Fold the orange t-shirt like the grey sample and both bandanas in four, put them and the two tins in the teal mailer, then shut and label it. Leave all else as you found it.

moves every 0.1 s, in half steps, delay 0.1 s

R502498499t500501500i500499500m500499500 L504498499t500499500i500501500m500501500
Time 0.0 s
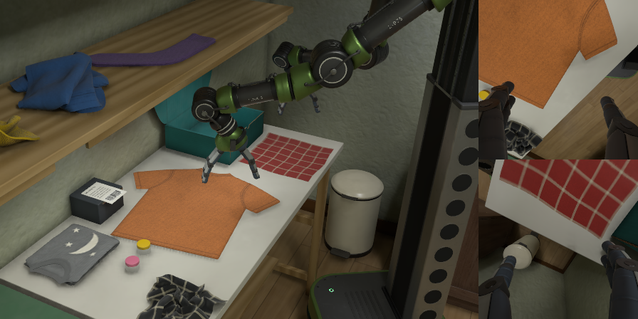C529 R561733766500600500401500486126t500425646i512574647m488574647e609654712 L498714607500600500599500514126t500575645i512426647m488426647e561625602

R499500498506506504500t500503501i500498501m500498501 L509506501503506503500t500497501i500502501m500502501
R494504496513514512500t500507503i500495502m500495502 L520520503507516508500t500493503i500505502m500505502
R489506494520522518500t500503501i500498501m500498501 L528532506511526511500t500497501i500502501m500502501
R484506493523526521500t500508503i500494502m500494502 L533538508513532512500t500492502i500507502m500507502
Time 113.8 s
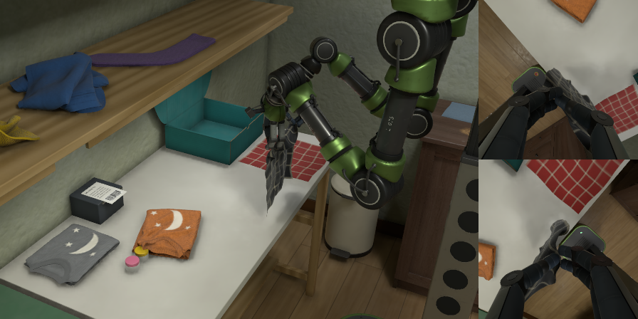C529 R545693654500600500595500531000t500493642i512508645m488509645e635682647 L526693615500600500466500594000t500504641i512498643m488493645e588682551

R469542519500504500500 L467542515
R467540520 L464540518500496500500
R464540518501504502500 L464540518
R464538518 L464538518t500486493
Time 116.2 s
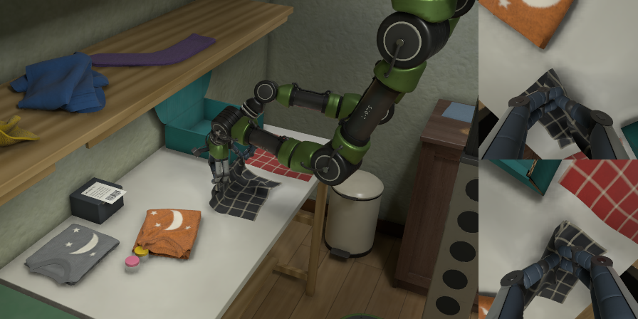C529 R506734674500600500598500520000t500493642i512508645m488509645e607675655 L487734634500600499455501590000t500503642i512498643m488492645e564676567

R461538522501504502500 L461538520
R474526515 L473526513
L487514505501498502500
R496502501
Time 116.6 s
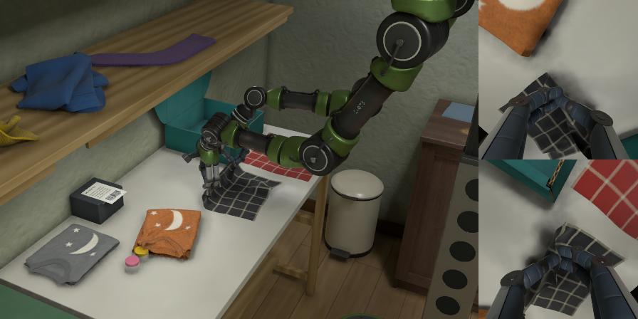C529 R499741677500600499598500518000t500493642i512508645m488509645e599671657 L480741637501600499454501589000t500503642i512498643m488492645e557672572

hold
hold
hold
L500498500
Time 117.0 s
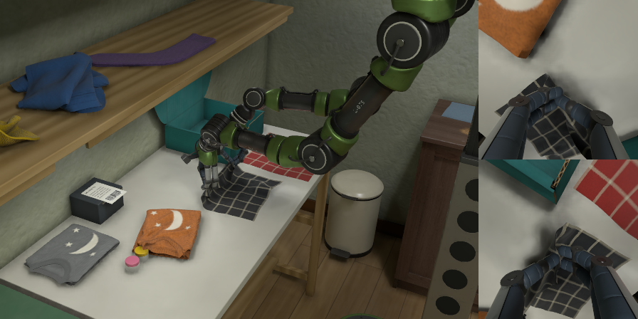C529 R499741677500600500598500517000t500493642i512508645m488509645e599670658 L479741638500600499453500588000t500503642i512498643m488492645e557672572

hold
R500498500 L498498501
hold
hold
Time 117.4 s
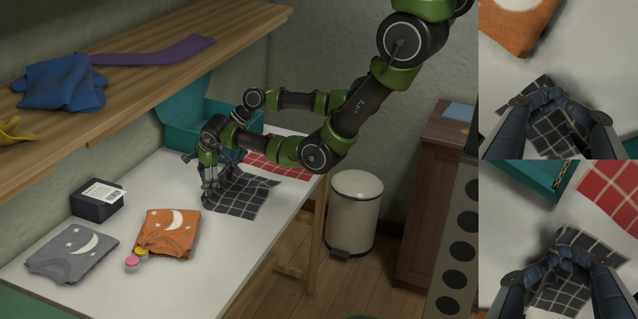C529 R498741678500600500598500518000t500493642i512508645m488509645e598670658 L479741638500600499453500588000t500503642i512498643m488492645e557671572

hold
R517492493 L517490493502502499500
R530486488502498499500 L532484487502504499500
R543480483502496499500 L545480482500506500500
